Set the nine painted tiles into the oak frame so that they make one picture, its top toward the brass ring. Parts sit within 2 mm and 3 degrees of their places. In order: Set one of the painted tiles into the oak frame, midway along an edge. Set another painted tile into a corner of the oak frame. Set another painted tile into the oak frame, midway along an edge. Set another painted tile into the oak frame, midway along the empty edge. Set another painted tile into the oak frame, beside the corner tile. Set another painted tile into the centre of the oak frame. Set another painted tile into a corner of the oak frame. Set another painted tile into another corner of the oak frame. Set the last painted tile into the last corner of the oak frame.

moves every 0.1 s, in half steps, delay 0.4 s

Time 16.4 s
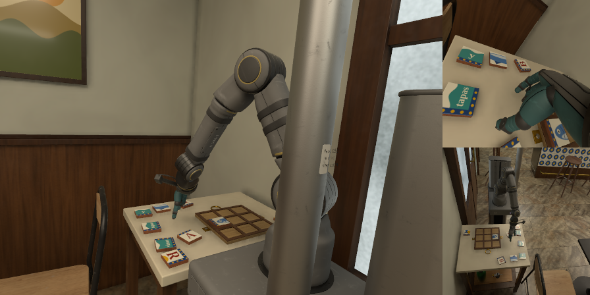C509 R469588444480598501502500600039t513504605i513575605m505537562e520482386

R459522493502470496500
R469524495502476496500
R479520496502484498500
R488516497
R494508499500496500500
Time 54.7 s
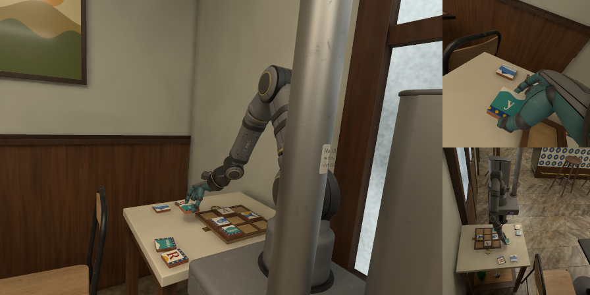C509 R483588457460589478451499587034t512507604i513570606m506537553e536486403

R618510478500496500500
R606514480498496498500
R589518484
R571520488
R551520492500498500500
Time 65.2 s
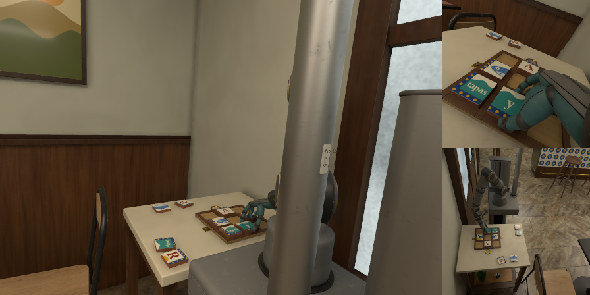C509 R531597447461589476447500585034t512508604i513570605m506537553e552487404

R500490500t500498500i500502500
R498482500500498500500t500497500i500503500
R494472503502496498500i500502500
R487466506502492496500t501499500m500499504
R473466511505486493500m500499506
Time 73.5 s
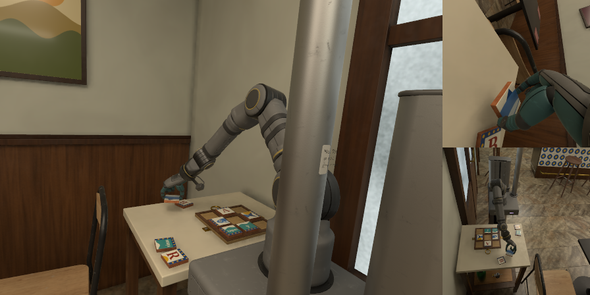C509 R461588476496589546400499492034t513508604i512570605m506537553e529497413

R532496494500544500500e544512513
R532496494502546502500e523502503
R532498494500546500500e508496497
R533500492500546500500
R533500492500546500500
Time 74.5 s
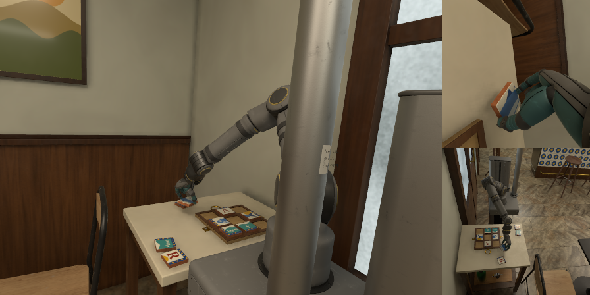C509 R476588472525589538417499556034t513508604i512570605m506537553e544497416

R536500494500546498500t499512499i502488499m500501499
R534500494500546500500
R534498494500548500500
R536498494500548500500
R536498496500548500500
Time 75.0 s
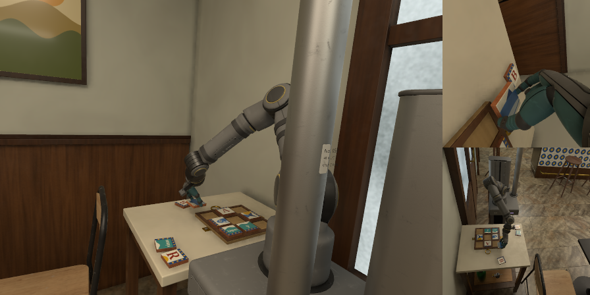C509 R484588470537589527442500582034t513508604i512570605m506537553e541496415

R536500494500546500500
R536500496500546500500
R538500494500546500500e497514508
R538498496500546500500t502511499
R538498496500548498500
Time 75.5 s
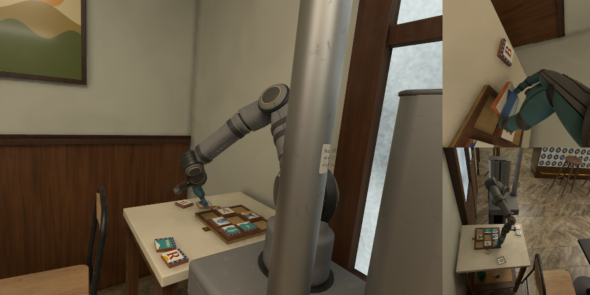C509 R492588468544589512475500597034t511508604i514570606m506538552e538497416

R536498496500548498500
R536500494500548500500
R538500496500546500500
R540500495500546500500
R540498495500546498500
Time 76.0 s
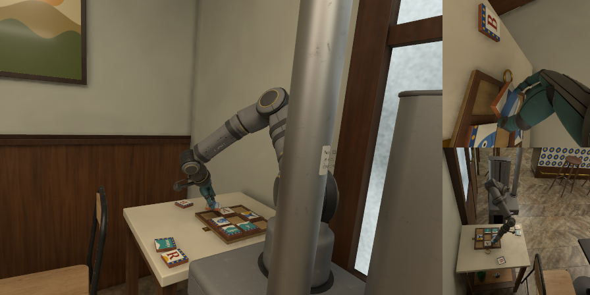C509 R500588466546589495511500599034t512507604i514570605m506538552e537499417

R538498494500546500500
R540498493500548500500
R540502493500548500500
R540504495500548500500
R538508494500544500500
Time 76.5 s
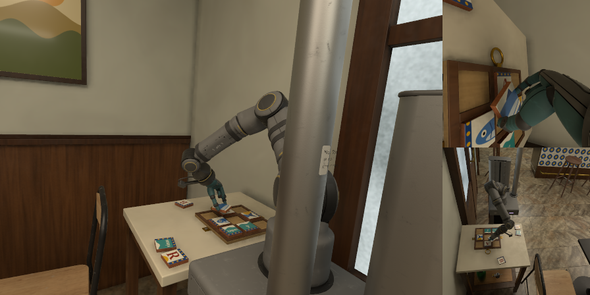C509 R508588464541589480545500589034t513507604i514570605m506538552e537501419

R534512496500540500500
R530518495498534500500
R524520495498526500500
R518520498500520500500
R510518499500512500500t502512499i500489499
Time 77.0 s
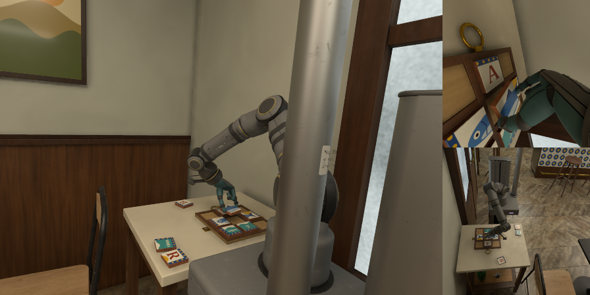C509 R517589463531589467573500568034t513507604i514570605m506538552e538504420

R506512499
R502506500500502500500
hold
hold
hold
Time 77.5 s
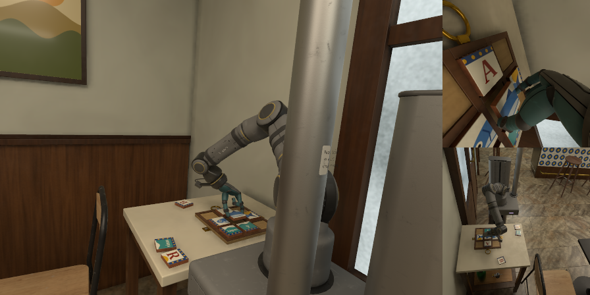C509 R521594462525589461584500554034t513507604i513570605m506538552e539507423

R502500500500498500500t499512499
R502504500500496500500
R502506500
R500510500
R500510500
R500510500
R502506500
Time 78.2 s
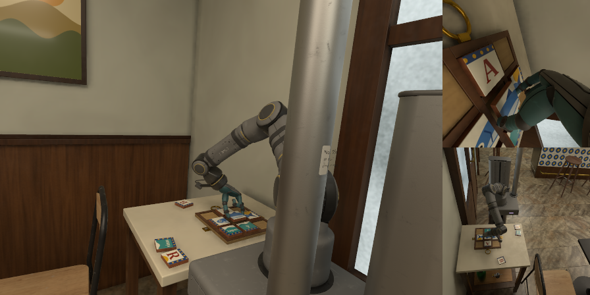C509 R521594462525589462584500555034t513507604i513570605m506538552e539508423

hold
hold
R500500500
hold
hold
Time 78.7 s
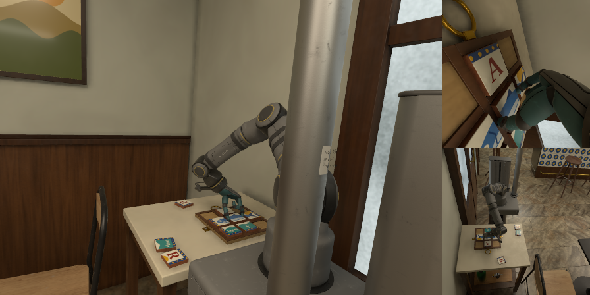C509 R521597461526589462583500555034t513507604i513570605m506538552e539509424

R500498500
hold
R502498498
R504498496
hold
hold
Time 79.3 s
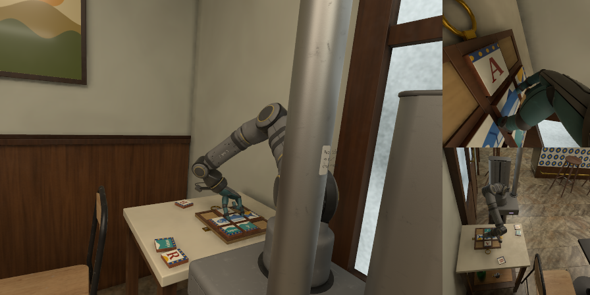C509 R521597461526589462583500555034t513508604i513570605m506538552e539509424

R502500500
R500500500
hold
R500502500
hold
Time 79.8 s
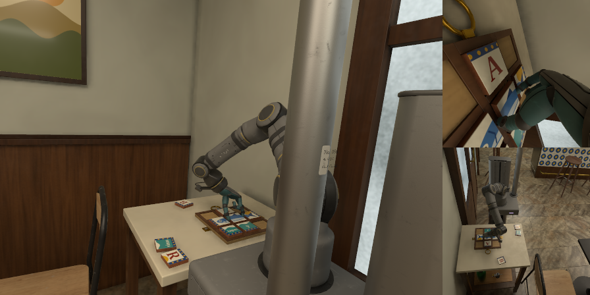C509 R521597461525589462583500555034t514508604i513570605m506538552e539508423

hold
hold
hold
R502498498
R504498498
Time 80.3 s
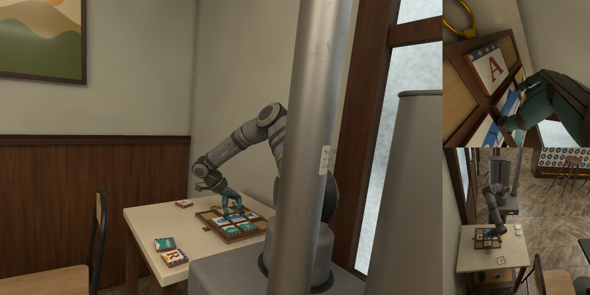C509 R521597461525589462583500555034t513508604i513570605m506538552e539508423

R504498496
R504498496e508500501
hold
hold
R502502500t497512499
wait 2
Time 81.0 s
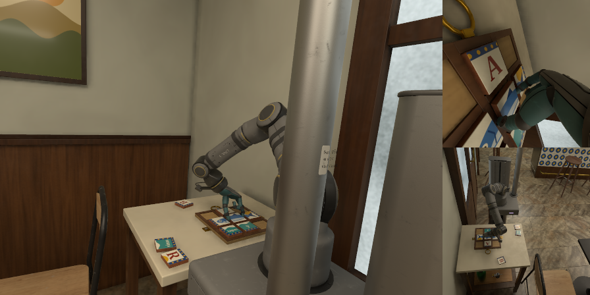C509 R521596461525589462583500555034t514508604i513570605m506538552e540508423

R502502498
hold
hold
R502500498
R502498498
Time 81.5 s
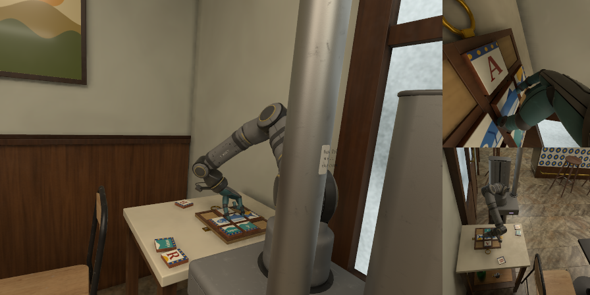C509 R521597461525589462583500555034t514508604i513570605m506538552e540509424

R504498496
R505498493
hold
hold
hold
R502502498
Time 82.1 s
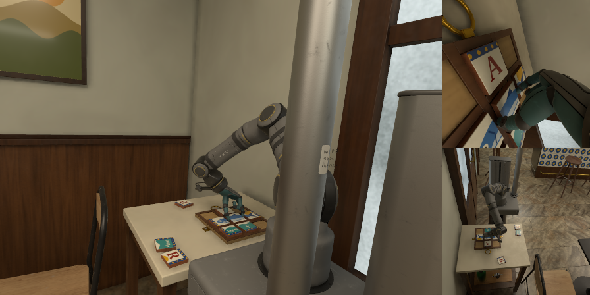C509 R521597461525589462583500555034t514508604i513570605m506538552e540508424

R502504498
hold
hold
hold
hold
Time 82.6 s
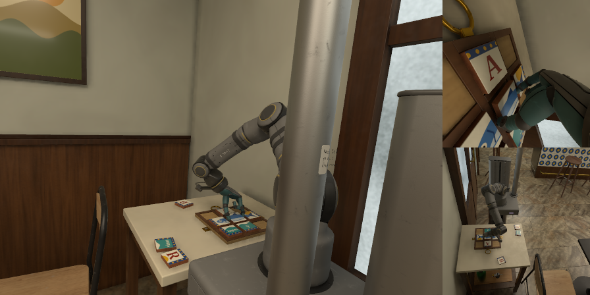C509 R521596461525589462583500555034t514508604i513570605m506538552e540508423

R504500496
R505498493498500498500
R507500493496500498500
R505500493494500499500
hold
R504502496
R504502498
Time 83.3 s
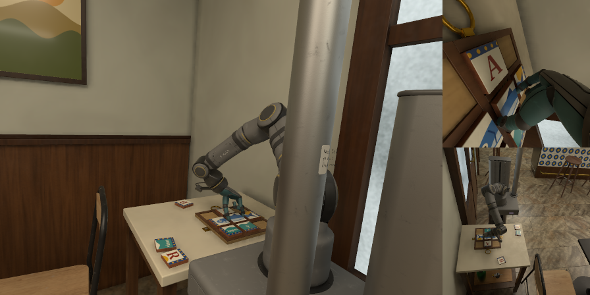C509 R521596461526589462583500555034t514508604i513570605m506538552e540508424

R504504498
hold
hold
hold
R502502498
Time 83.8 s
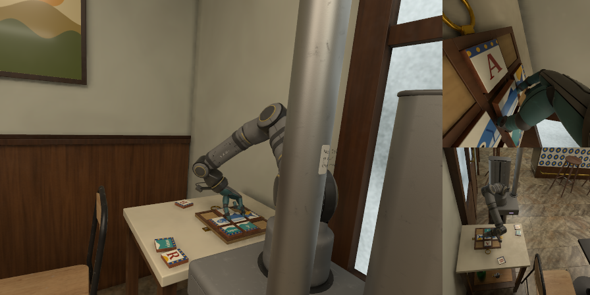C509 R522596460526588460583501555034t514508604i513570605m506538552e540509424

R500502500498500498500t496512499
R498502502
R498502502496500496500
R498500502
R500500502496500496500
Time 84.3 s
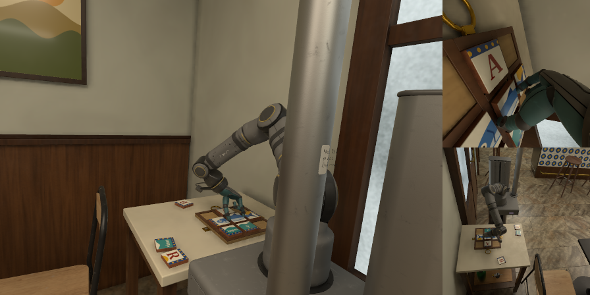C509 R522597461526588460583501555034t514507604i513570605m506538552e540509424

R500500502
hold
Rt499512499
hold
hold
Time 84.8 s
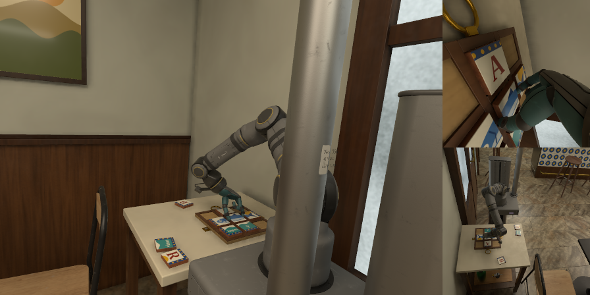C509 R521597461528586457583500555034t512508604i513570605m506538552e539511425

Rt500506500i501494500
R500498500t499500500i500499500
Rt500499500i500501500
R500496500t500499500i500502500
R500490500t500498500i500502500
R500480498t500497500i500503500
R495472493504500502500m500499501
R488466481506498503500t501499500m500499505
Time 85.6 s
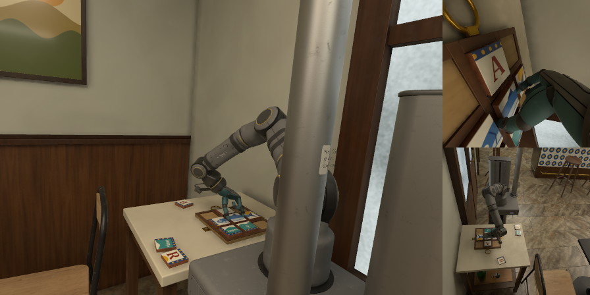C509 R521597461528586457584500555036t511506604i513571605m506538552e538511425

R478466462513498509500m500498506
R467468443518500512500m500499506
R453474423526500517500m500500505
R443482408531500521500m500500504
R438490398533498522500
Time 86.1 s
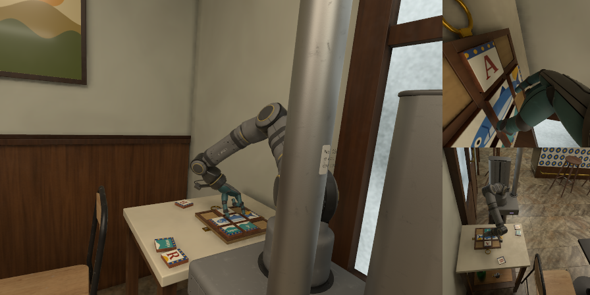C509 R520593460528587459583500555040t512503604i513575605m506537554e539508423

R438494396533500522500e487454455
R436496397533500522500
R436498397533500524500
R436500397533498524500
R435500395531498525500
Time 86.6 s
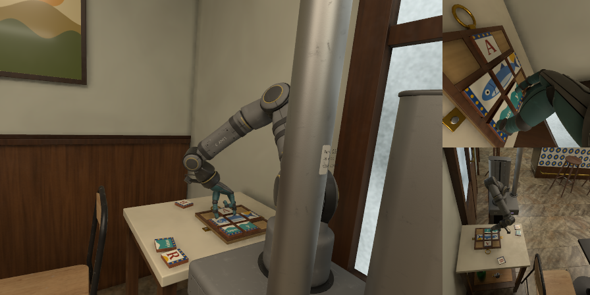C509 R510588444516596477583499556040t512503604i513575605m506536562e539495414

R438504396531498525500
R440508398531500525500
R443516408529500523500
R448522417526500519500
R458524434522500516500
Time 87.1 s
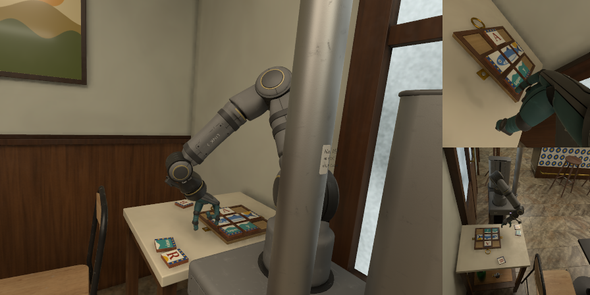C509 R495588422499600503582499557040t512503604i513575605m506536562e532488404

R470524449518500512500
R480522466511500509500
R488518481
R493510493
R498504498500500502500
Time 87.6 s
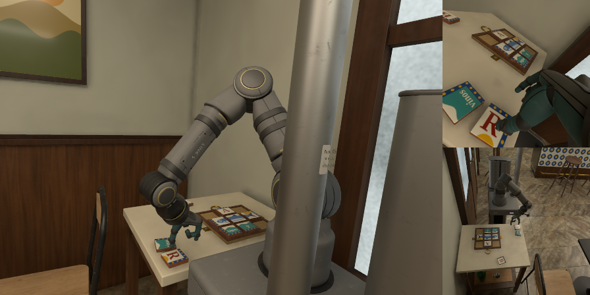C509 R482591402483596524582500558040t512503604i513575605m506536562e517490400

Re501504506
hold
hold
hold
R501504506t500498500i500503500
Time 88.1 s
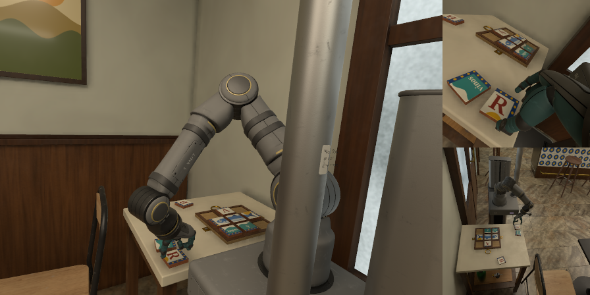C509 R479595398480593529582500558040t512503604i513575605m506536562e510494399

R497510512500498498500t500497500
R496518515i500503500
R495522513
R495520509
R497516506
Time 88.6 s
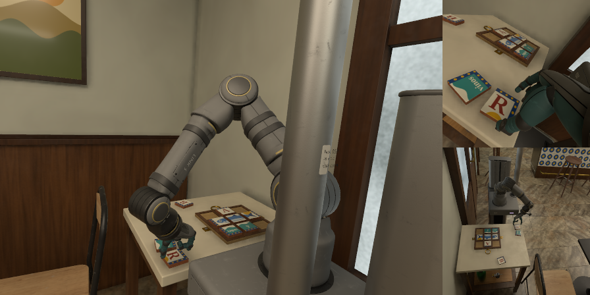C509 R479595398479593529582500558041t512503604i513576605m506536562e510495400

R498510504
R500504504
hold
hold
hold
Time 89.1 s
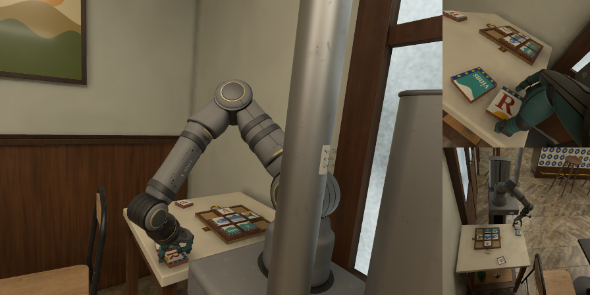C509 R478599400480593529581499558044t512501604i513578605m506536562e508498401

Rt500504500i500497500
Rt500506500i500495500
hold
Rt500505500i500495500
Rt500504500i500495500
Rt500504500i500495500
Rt500502500i500497500
Rt501506500i501493500m500500498
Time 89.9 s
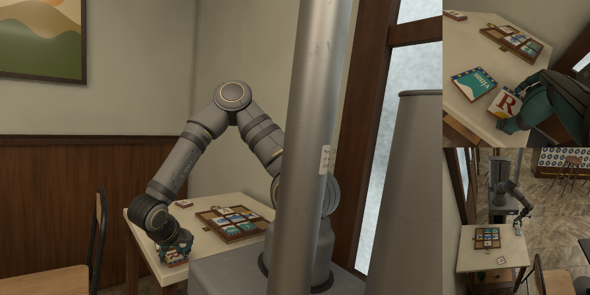C509 R478599400480593529581499558037t512505604i513574605m506536562e508498402

Rt501511500i501489500m500500497
hold
Rt501512499i501488499m500500497
R500494500m500500497
R500486502
R501476512500496502500i500489499m500500497
R503466526500492502500
R502462548500484502500
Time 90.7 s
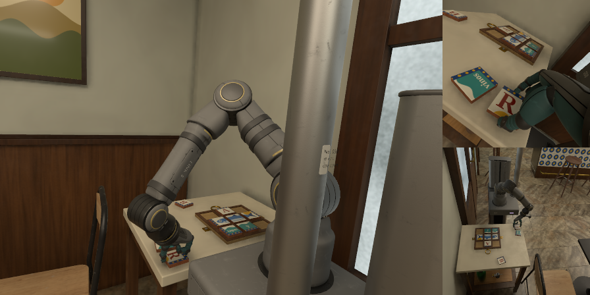C509 R478599400480593529581499558033t513508605i513571606m506536559e508498402

R500460566500476500500m500500498
R501466593500468500500
R504470608500460500500
R508478618500456500500
R510484618500456500500t500512499m500501499e568474496
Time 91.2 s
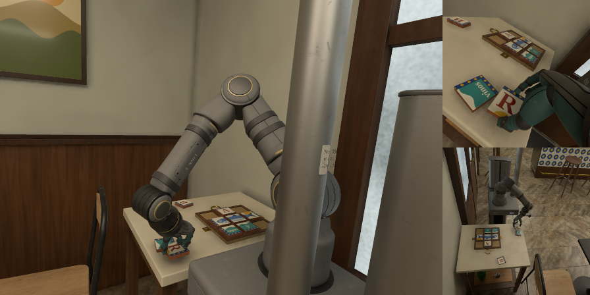C509 R478594404478593528578500562033t513508604i512570605m506536555e513493401

R513492615500456500500
R519496615500456500500
R525498610502454500500
R532498605502456502500
R538498598500456502500
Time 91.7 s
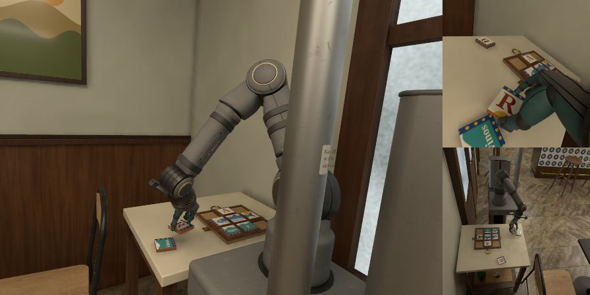C509 R478589426471593520558500582033t513508604i512570605m506537553e528485399

R545500593500456502500
R553500589500456500500
R560500584500456500500e563514523
R567498579500456500500
R573498574500456500500
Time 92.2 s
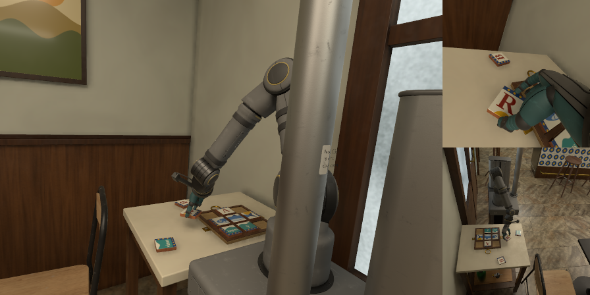C509 R483588449466593509527500596034t512508604i512570605m506537553e539484400

R580500569500456500500
R584500565500456500500
R590502562502456502500
R591504558502456502500
R588510550500460500500
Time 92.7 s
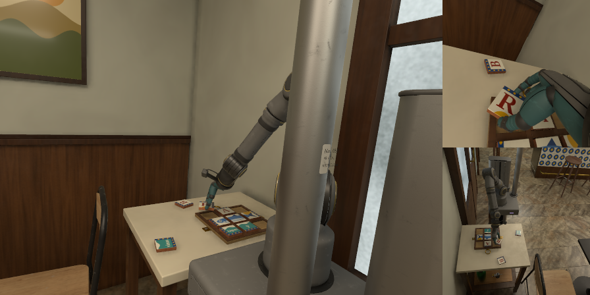C509 R496588467465593497493501600034t512508604i512570605m506537553e552487404

R581516543500464500500
R566520533500472500500
R551522526500478500500
R532520516500486500500
R519516510500490500500
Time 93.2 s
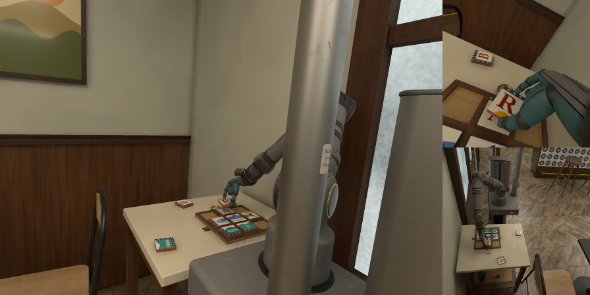C509 R515589480467593486461500592034t512508604i512570605m506537553e571497409

R509510505
hold
hold
hold
hold
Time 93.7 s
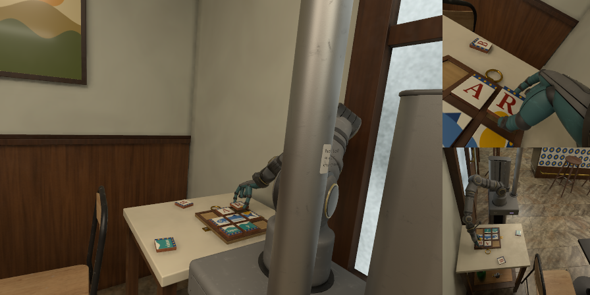C509 R526594485470593481446500584034t512508604i512570605m506537553e577506412

hold
R498498500
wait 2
R496502498
R496504498
R496508498
R498508498
R500510500
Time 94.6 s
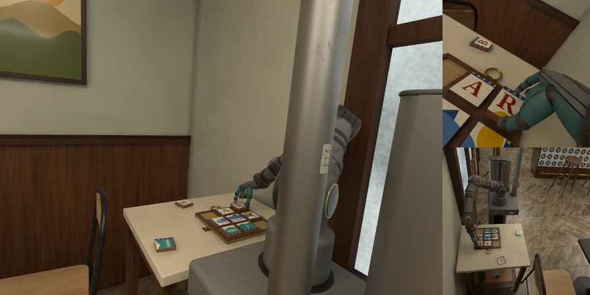C509 R527594485470593481446500584034t512508604i512570605m506537553e577507413

R500510500
hold
hold
hold
hold
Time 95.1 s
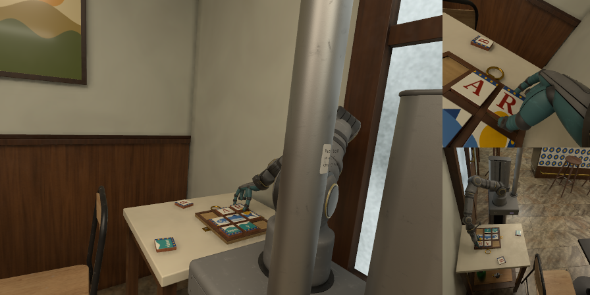C509 R526596485470593481446500584034t512508604i512570605m506537553e577508413

R500498500t499512499
hold
R502498502
hold
R500500502
R500502500
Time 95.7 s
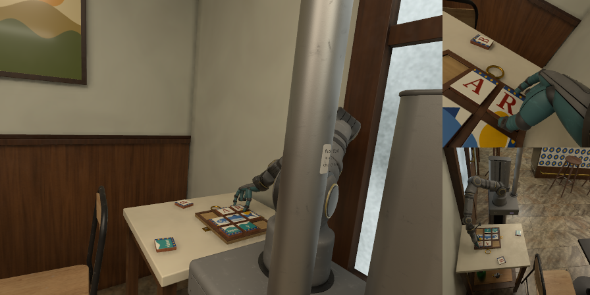C509 R526596485470593481446500584033t512508604i512570605m506537553e578508413

hold
R500502500
hold
hold
hold
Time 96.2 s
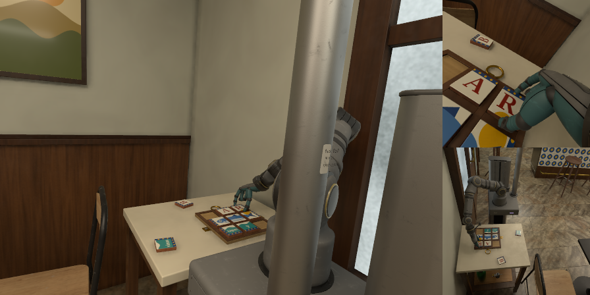C509 R527597485470593481446500584033t511508604i512571605m506537553e578508413

Rt501508500i501491500
Rt500503500i500497500
Rt500499500i500501500
R498498500t500499500i500501500
R498490500t500498500i500502500
R498480500500498500500t500497500i500502500
R490470503i500502500
R476466505498496500500m500499504
